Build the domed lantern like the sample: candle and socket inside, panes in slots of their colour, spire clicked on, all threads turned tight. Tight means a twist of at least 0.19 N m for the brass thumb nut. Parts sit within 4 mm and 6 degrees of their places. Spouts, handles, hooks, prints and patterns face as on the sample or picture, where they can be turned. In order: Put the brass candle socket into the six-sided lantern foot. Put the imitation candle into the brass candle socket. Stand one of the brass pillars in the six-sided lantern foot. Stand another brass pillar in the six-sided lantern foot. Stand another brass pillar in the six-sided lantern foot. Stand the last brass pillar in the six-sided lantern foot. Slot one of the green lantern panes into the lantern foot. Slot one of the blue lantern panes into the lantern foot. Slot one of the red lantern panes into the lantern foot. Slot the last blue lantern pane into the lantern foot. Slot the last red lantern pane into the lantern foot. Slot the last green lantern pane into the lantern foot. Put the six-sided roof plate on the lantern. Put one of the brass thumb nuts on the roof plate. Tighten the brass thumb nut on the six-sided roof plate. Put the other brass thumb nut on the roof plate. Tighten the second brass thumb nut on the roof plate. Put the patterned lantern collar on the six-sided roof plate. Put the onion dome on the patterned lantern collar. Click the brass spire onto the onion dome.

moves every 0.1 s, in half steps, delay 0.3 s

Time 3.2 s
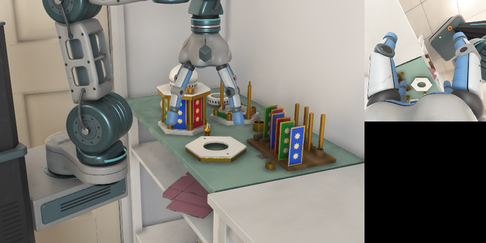C519 R514575495500600500433500574160t500407658i593500658m500593658r407500658e447519505

hold
R500496500e500496500
R500486500e500486500
R500472500e500472500
R500458500e499460493
R500446500e497454483
R498444499e495452482
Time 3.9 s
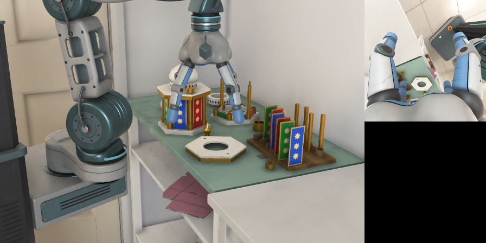C519 R514573495500600500433500574160t500407658i593500658m500593658r407500658e447518505

R500448500e497454492
R499450502e499454497
R501452503e498456499
R500452500e500456500
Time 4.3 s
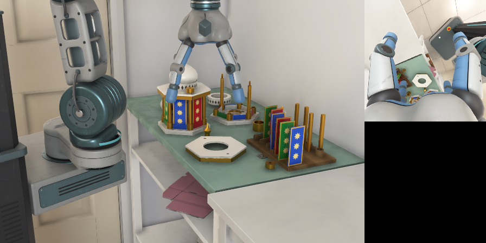C519 R514562495501600499433501574160t500407658i593500658m500593658r407500658e446508502

R500454500e503456504
R500452500e501456503
R500452500e499456502
R500458500e504456511
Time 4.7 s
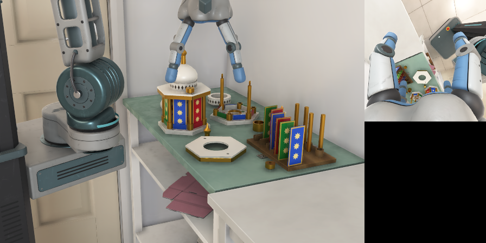C519 R514552496501600499433501574160t500407658i593500658m500593658r407500658e446498501

R500470500e506464525
Re502480519
hold
hold
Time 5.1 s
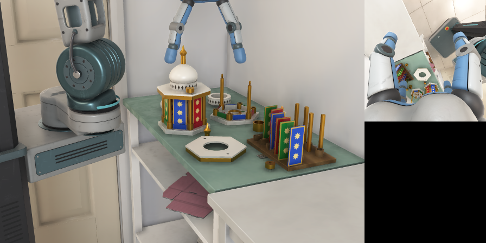C519 R514543495501600500433500574160t500407658i593500658m500593658r407500658e447488502

R500498500
hold
hold
B497500505
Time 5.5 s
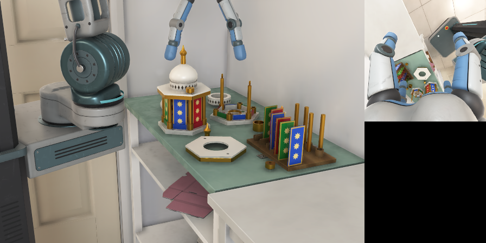C519 R514542495500600500433500574160t500407658i593500658m500593658r407500658e447486505

B490500516
B482499530
B474499543
R500500500 B467498553
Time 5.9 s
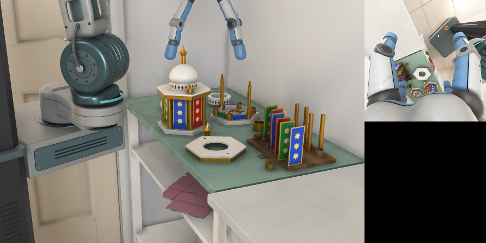C519 R514542496500600500432500574160t500407658i593500658m500593658r407500658e446486504

R500500500 B462498561
B458497567
B456497571
B455497573
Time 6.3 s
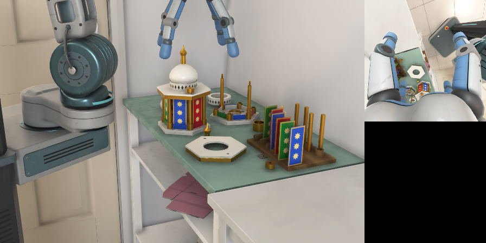C519 R508542500500600500422500563160t500407658i593500658m500593658r407500658e441486500

R500500500 B455497571
B456497568
B460497563
B465498555
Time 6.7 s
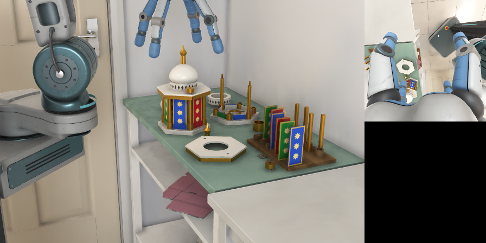C519 R498542505500600500410500544160t500407658i593500658m500593658r407500658e433486490

B472498544
B479499533
B486499522
B494499510
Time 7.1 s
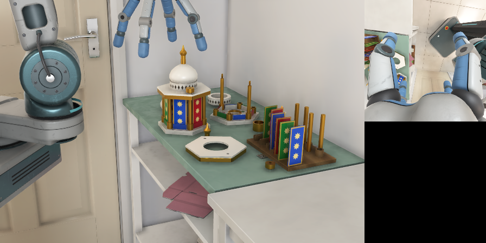C519 R489542507500600500404500527160t500407658i593500658m500593658r407500658e428486480

R502500499 B502500509
B508500520
R499500503 B514500538
B519500552
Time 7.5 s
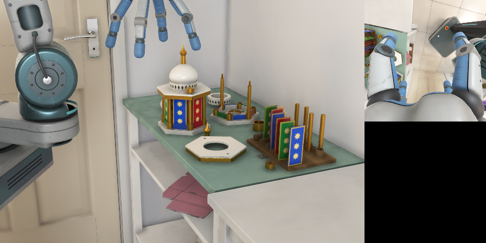C519 R486542508500600500402500521160t500407658i593500658m500593658r407500658e427486476

B523501563
R499500503 B525501570
B527502574
B527502574
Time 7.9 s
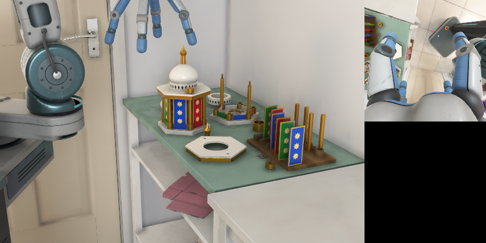C519 R484542525500600500401500510160t500407658i593500658m500593658r407500658e428486484

B526502570
B523502562
B519501552
B515501538
